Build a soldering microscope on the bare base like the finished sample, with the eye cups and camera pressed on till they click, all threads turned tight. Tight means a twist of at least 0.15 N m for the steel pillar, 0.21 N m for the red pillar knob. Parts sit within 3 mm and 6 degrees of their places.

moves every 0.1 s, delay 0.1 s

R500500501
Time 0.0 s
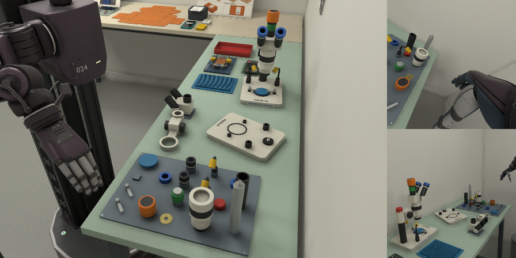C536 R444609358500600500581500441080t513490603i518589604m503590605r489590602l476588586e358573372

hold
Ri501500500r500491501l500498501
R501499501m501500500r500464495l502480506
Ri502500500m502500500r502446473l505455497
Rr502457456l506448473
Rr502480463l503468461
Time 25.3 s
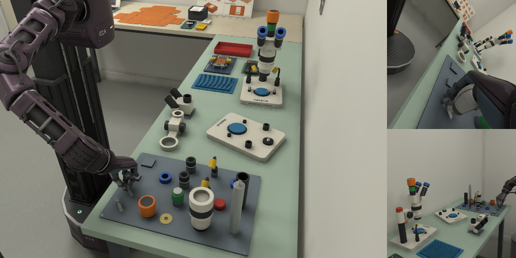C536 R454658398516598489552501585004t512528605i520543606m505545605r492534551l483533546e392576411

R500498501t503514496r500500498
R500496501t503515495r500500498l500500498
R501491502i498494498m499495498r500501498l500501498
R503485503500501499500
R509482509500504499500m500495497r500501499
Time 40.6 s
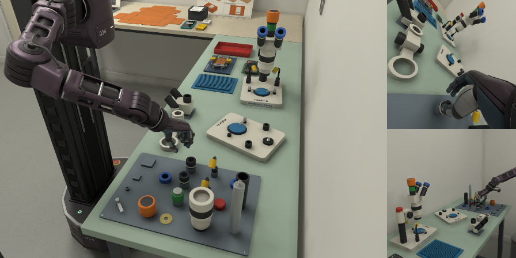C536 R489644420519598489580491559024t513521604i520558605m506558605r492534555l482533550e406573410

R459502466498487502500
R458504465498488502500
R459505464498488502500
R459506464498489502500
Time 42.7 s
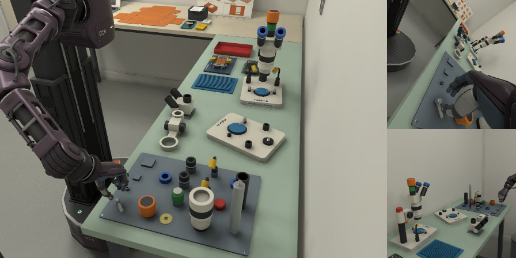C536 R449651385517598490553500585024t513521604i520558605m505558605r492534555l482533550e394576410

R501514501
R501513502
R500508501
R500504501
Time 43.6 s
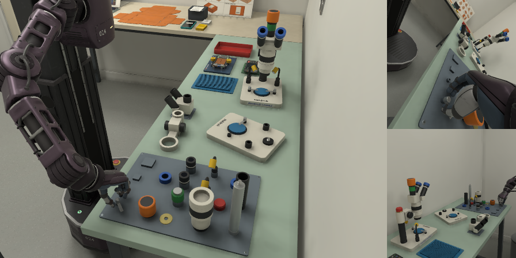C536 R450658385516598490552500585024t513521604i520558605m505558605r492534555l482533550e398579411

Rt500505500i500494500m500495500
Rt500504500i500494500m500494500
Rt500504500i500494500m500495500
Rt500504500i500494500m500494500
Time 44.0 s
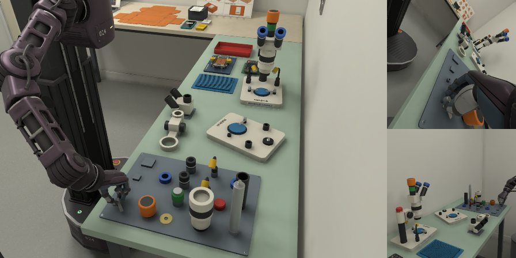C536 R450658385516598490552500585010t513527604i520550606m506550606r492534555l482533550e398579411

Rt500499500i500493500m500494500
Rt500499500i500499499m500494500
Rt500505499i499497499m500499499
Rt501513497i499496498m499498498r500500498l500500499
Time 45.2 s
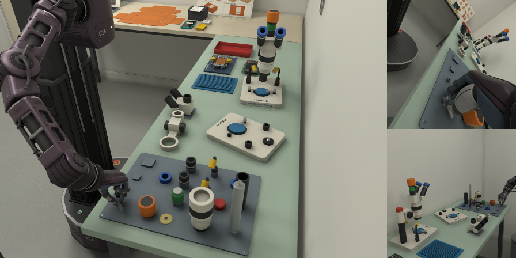C536 R450658385516598490552500585003t513530604i520546606m505545605r492533551l482533546e398579411

Ri498492497r500500498l500501498
R501499502
Rt502511496m500496498r500501498
Rl500501499
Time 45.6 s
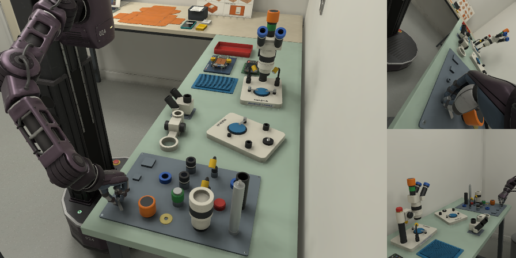C536 R450658385516598490552500585004t512529604i520546606m505545605r492533549l482534544e398579411

Rt502513496i498491497m500495498
Rt502515495i498490496r499501499
Rl500501500
R501496501
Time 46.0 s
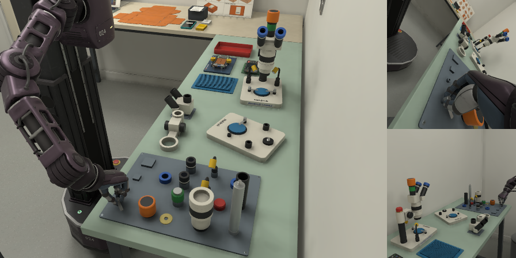C536 R450658385516598490552500585003t513530604i521546606m505545605r492535547l482534543e398579411

R501492502m500495497r500501499
R502487504
R505482506500498500500
R511480514500495500500
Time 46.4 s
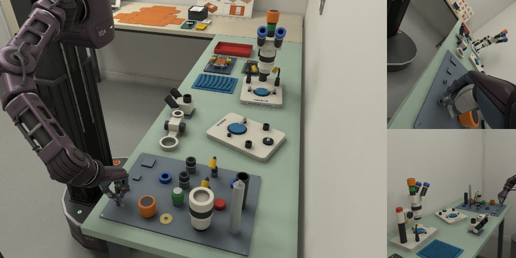C536 R450654386516598490552500586003t513530604i521546606m505545605r491536547l482535543e396577410

R518481522500492500500t502510497i497492497m500497499r500501500
R527483531500490500500
R533486536500489500500
R537488539500488500500
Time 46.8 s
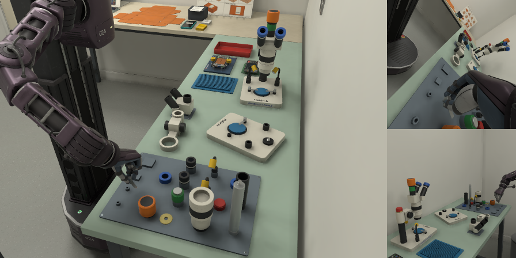C536 R459647396517598492541500591003t513530604i520546606m505545605r492536547l482535543e396574410

R537489539500489500500e523499500
R538490539500491500500
R539492538500492500500
R540494537500494500500
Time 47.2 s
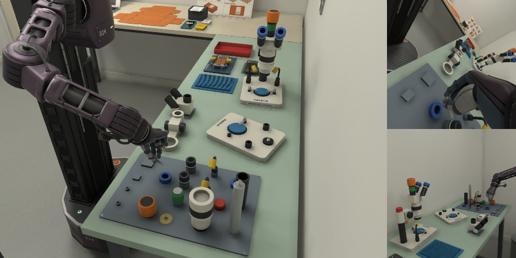C536 R475643412518598494526501596004t513530604i520546606m505545605r492536547l482535543e405574410

R540496535500496499500
R542499535e536503508
R542501534500500500500
R543503534500503500500
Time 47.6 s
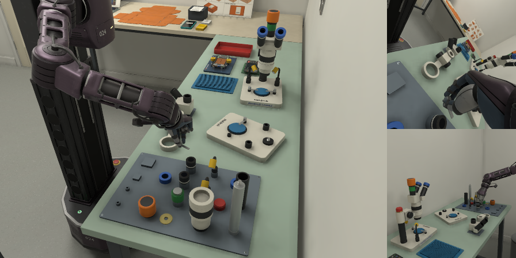C536 R493642427518598495521501598004t513530604i520546606m505545605r492536547l482535543e419576413

R543505533500505500500
R543507532500507499500t502512496m500496498
R542508532500508499500t502513496i498490496e535506521
R541509532500510499500t502515495m500495497e535505523
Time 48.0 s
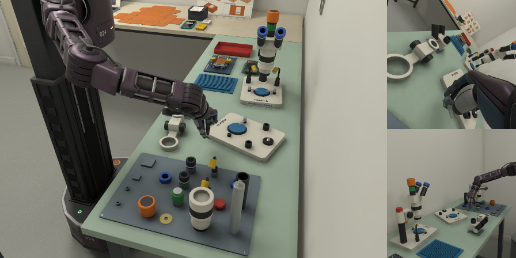C536 R511644441518598494529500596003t513530604i520546606m505545605r492536547l482535543e435579420

R540509530500511500500
R534510526500510500500t502514495i497489496
R528509522500508499500
R519506516500506499500
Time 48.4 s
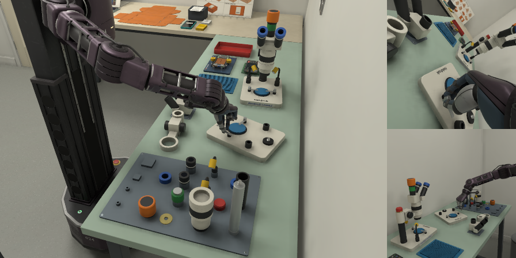C536 R527649453516598492542500591003t513530604i521546606m506545605r492536547l482535543e450582431

R510504509499504499500
R503502504t502509497i497491496m499497499
R500500502
hold
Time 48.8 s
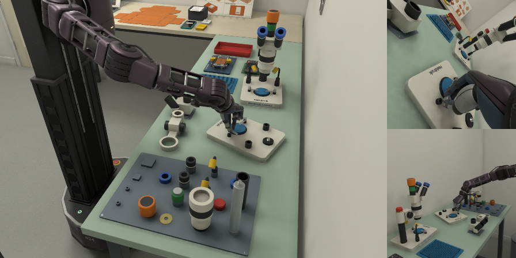C536 R531651456517598491547500588003t513530604i520546606m505545605r492536547l482535543e454583436

Rt502510497
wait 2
Rt502511496
R498499501
Rt502512496
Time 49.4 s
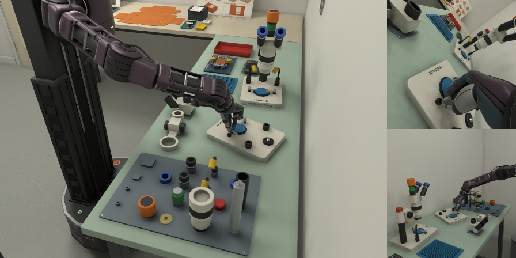C536 R531650456517598491547500588003t513530604i520546606m505545605r492536547l482535543e454583436

hold
Ri498490496m500496498
Rt502512496
Ri497490496
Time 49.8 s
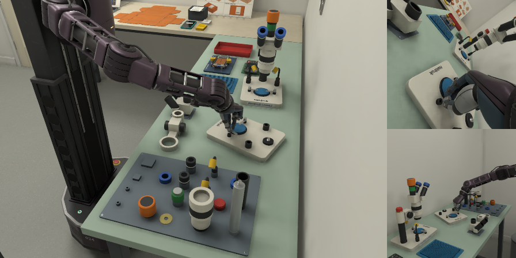C536 R531650456517598491547500588003t512530604i520546606m505545605r492536547l482535543e454583436

Rt502513496
Ri497490496
hold
hold
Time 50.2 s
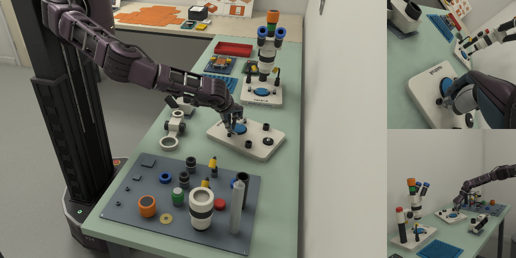C536 R531650456517598491547500588003t512530604i520546606m505545605r492536547l482535543e454583436

R498501501
R498502501
R498502500
hold
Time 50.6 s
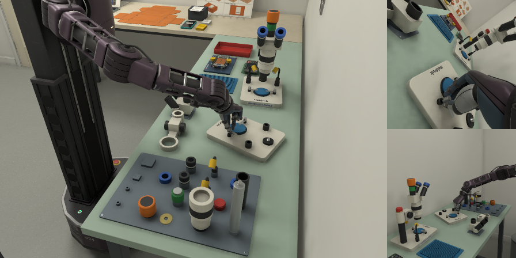C536 R531651456517598491547500588003t512530604i521546606m505545605r492536547l482535543e453584435

R499499501
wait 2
R499500501
R498501501t503513495i497489495
R499502501
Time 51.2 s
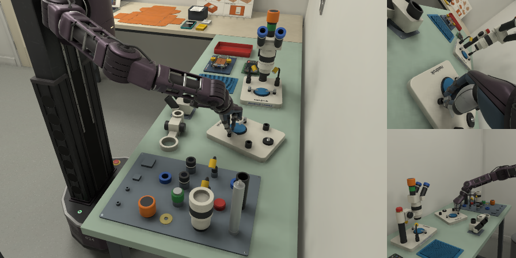C536 R531651456517598491547500588003t512530604i521546606m505545605r492536547l482535543e453584435

R500502501
R501501502
hold
R500500502i496489495
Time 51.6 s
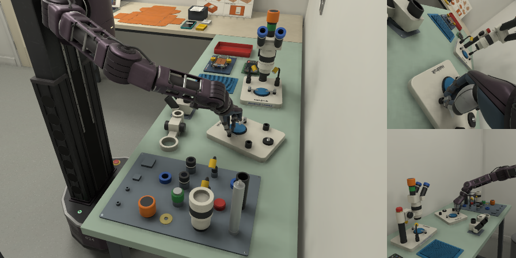C536 R531652456517598491547500588002t512530604i521545605m505545605r492536547l482535543e454584436

R499501501t503514495
R499502501
R499503501
R499503501
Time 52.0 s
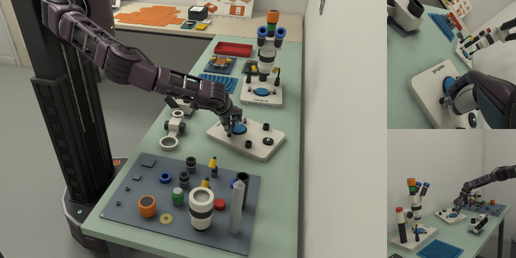C536 R531653456517598491547500588003t513530604i519546606m505545605r492536547l482535543e454585436

R499503501
hold
hold
hold
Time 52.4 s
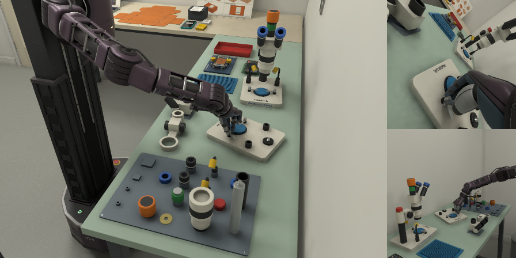C536 R531654456517598491547500588003t513530604i519546606m505545605r492536547l482535543e454586436

Rt501507498i499494498m500498499
Rt500501500i500500501m500499500
Rt500498500i500502500m500502500
Rt500496500i500504500m500505500
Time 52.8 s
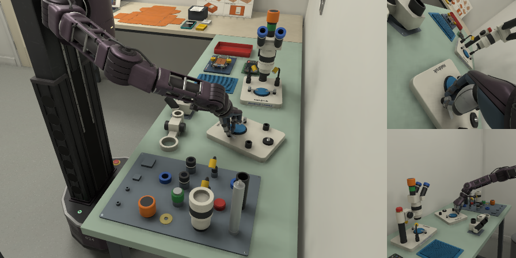C536 R531654456517598491547500588005t512528604i519548607m505545605r492536547l482535543e454586436

Rt500490500i500512499m500513500r500500501l500500501
R500500501t500490500i500513499m500514500r500498505l500498504
Rt500495500i500508499m500508500r500499503l500499503
Ri501502500m501502500r500498505l501498504
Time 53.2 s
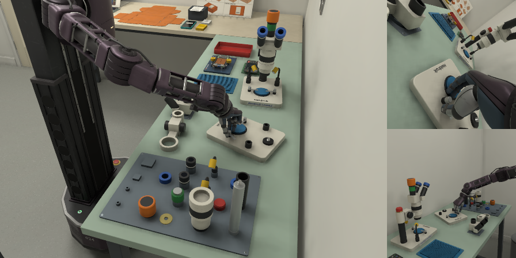C536 R531655456517598491547500588027t512519605i519559605m505558605r492535550l482534545e454586437

Rr500500503l501499503
Rt500501500
Rr500500502
Rr500499502l500500501
R499497501r500500501l500500501
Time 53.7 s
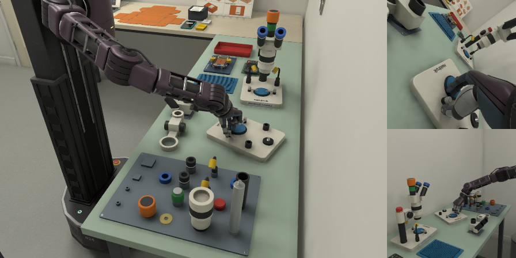C536 R531655456517598491547500588026t512520604i520559606m506559605r492534554l482533549e454586437

R499493501r500500501
R499490500500502500500r500500501
R498489499500506500500
R497491497500510500500e494485490
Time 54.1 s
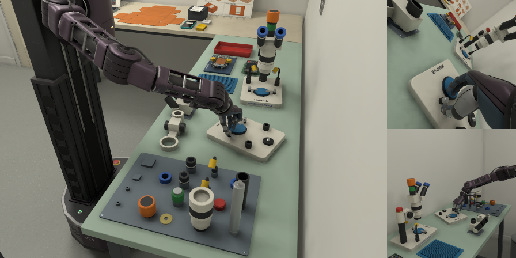C536 R531652456517598491549500587026t512520604i520559606m506558605r492534555l482533550e453585435

R495495495500515500500
R494498494500517500500
R494499494500518500500
R495499493500518500500
